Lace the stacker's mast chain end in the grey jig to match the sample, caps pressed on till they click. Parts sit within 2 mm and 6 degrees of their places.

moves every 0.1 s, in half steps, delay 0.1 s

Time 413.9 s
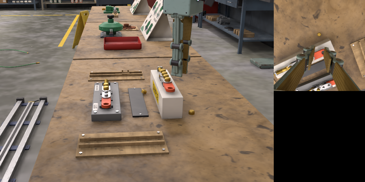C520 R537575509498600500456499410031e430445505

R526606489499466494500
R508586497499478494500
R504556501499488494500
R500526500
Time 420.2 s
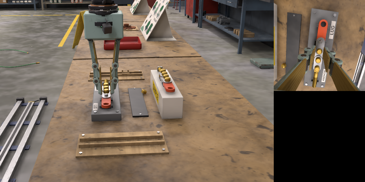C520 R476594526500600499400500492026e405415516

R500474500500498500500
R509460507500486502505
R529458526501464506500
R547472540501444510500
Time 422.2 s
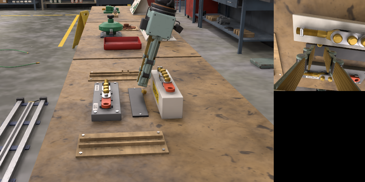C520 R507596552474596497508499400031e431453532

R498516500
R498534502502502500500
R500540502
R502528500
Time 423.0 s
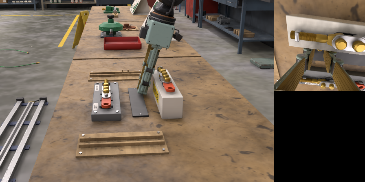C520 R507603552474597498507500400031e433456532

hold
R500500500500500500477
hold
hold
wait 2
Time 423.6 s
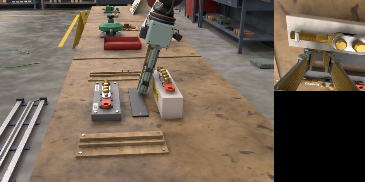C520 R507603552474597498507500400019e433456532

hold
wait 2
R500480500500498500500
R496458498502494498500
R486436484509474495500
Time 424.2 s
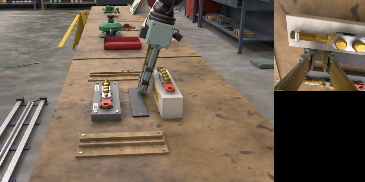C520 R507602552474597498507500400018e432455532

R474432468517454492500
R462444453521440491500
R457464444523436491500
R455482444521436491500
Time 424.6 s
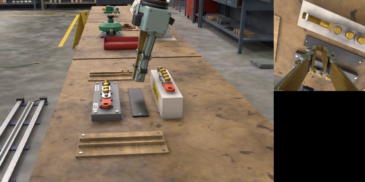C520 R502590546481598502536509407018e423439526

R459488446519438490500
R460490450516438488500
R462492451514440488500
R460494450514442486500
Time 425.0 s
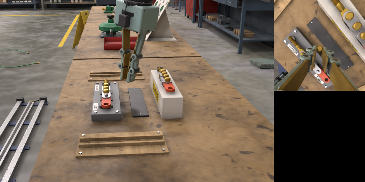C520 R493587535487599509575515436018e415426516

R460496450512442485500
R458498448512442485500
R457500446510444485500
R457506444508448485500
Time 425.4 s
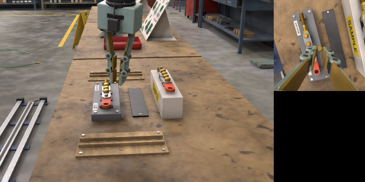C520 R484586524494599514596509474018e408417508

R465518457506458489500
R478532471503470492500
R490526487500484498500
R497510494
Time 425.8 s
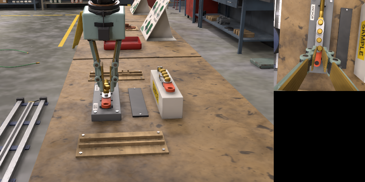C520 R477590515499598518600500506018e405414500

hold
hold
hold
R500500502498500500500
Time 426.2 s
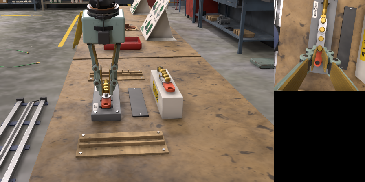C520 R477591514498598518600500508018e405415500

R500502502
R500506502498500500500
R500510500
R500512500
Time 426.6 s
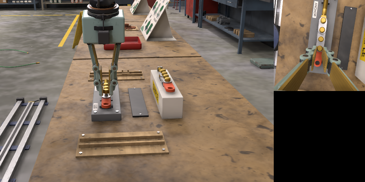C520 R477592515499599517600500508018e406415501

R500512500
R500512500
R500514500
hold
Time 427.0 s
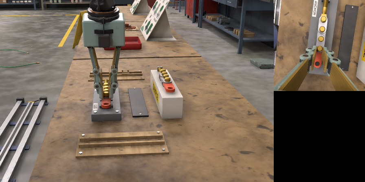C520 R477594515498599517600500508018e407416501

R500504500
R500502500
hold
hold
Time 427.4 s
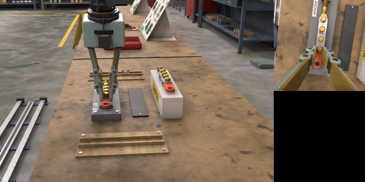C520 R477594515499599517600500508018e407416500

R500502500500498500510
R500502500500498500508
hold
hold
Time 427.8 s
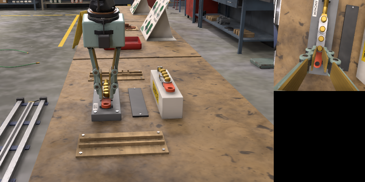C520 R477594515499599517600500509025e407416500

R500494500
R500480500
R500460500498500500540
R498436500494500499540
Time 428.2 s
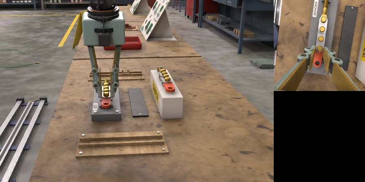C520 R477592515499599517600500508026e406416500

R490420501490500499540
R472408498486500500540
R452410496484500500540
R436420496484500500540
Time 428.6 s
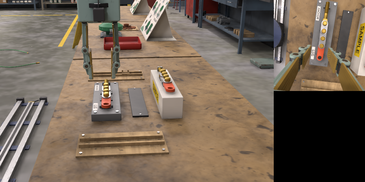C520 R473575514500600510600499508063e395406503

R432438495484500500539
R444458497488500502500
R462474497
R482488498
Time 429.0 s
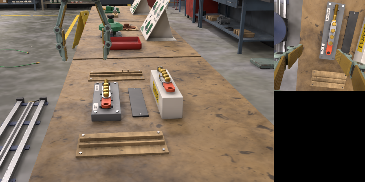C520 R461563513502600501600498508109e378394507

hold
R500502500
hold
hold
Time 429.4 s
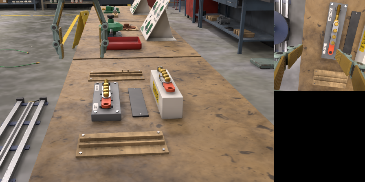C520 R459562513501600500600499508110e377393507

hold
hold
hold
hold
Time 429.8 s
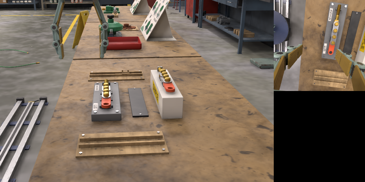C520 R459562513500600500600500508110e377393507

hold
hold
hold
hold
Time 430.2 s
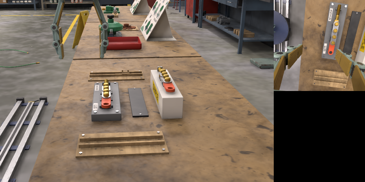C520 R459562513500600500600500508110e377393507

done
